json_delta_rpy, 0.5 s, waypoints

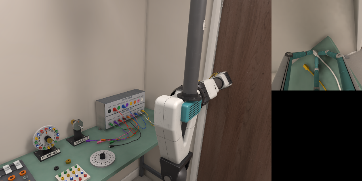R 349 -718 14, 29 -69 -67, -26 62 -74, 19, tips 0 -22 199, 11 5 199, -11 6 199. Base. Camera -272 614 716, 61 -74 -29, -77 -64 2

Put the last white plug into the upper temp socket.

{"arm": {"position": {"x": 0.7, "y": -0.3, "z": -1.5}, "rotation": {"roll": 0.1, "pitch": 0.0, "yaw": 0.0}, "grip": 0.12, "thumb": {"thumb_x": 0.0, "thumb_y": 0.1, "thumb_z": -0.5}, "index": {"index_x": -5.7, "index_y": 2.1, "index_z": 0.3}, "middle": {"middle_x": 4.5, "middle_y": 1.6, "middle_z": 1.3}}, "base": {"forward": 0.1, "left": -0.1, "turn_left": 0.0}}
